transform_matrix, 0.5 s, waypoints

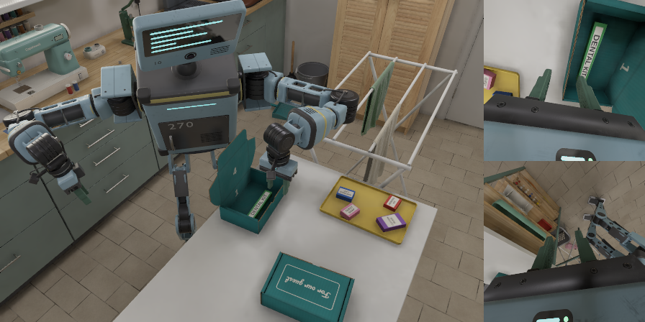R 397 -367 150, -1 24 -97, -94 -33 -8, 38. L 444 246 119, -1 1 -100, -66 -75 0, 45. Base. Camera 1296 24 998, -75 9 -66, 16 99 -4
right matrix: 0.343 -0.939 -0.007 0.397 -0.911 -0.335 0.242 -0.367 -0.230 -0.077 -0.970 0.150; gripper: 0.038
left matrix: 0.749 -0.663 -0.014 0.444 -0.662 -0.749 0.014 0.246 -0.019 -0.001 -1.000 0.119; gripper: 0.045
base: 0.000 0.000 0.000

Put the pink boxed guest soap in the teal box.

right matrix: 0.343 -0.939 -0.008 0.397 -0.911 -0.335 0.242 -0.367 -0.229 -0.076 -0.970 0.150
left matrix: 0.515 -0.854 -0.081 0.494 -0.840 -0.521 0.151 0.426 -0.171 -0.010 -0.985 0.116; gripper: 0.058
